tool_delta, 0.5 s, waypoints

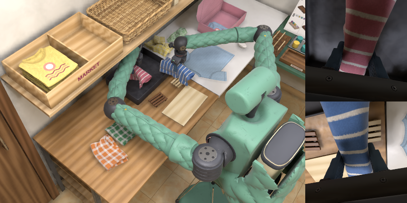R 217 1513 1436, 0 100 0, 61 0 80, 43. L -62 1554 1444, 0 100 0, 61 0 79, 43. Base. Camera 2474, 3 80 61, 100 -4 0

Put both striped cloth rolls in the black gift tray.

R501501499500500500496 L499499513500500500496 B500500500
